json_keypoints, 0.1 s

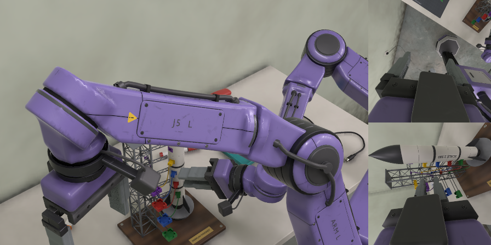R 502 56 219, 92 19 -33, -27 -28 -92, 22. L 368 470 562, 0 0 -100, 0 -100 0, 94. Camera 11 765 1132, 44 -62 -65, -82 -57 -1
{"right": {"points": [391.3, 33.9, 258.6, 507.9, 62.4, 238.2, 496.6, 50.6, 199.8]}, "left": {"points": [367.6, 469.8, 682.2, 367.6, 412.9, 562.2, 367.7, 526.9, 562.3]}}

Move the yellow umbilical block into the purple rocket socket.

{"right": {"points": [395.1, 35.4, 239.5, 515.5, 53.6, 237.0, 508.5, 46.8, 196.5]}, "left": {"points": [367.9, 469.9, 682.1, 367.9, 413.0, 562.1, 368.0, 527.0, 562.1]}}
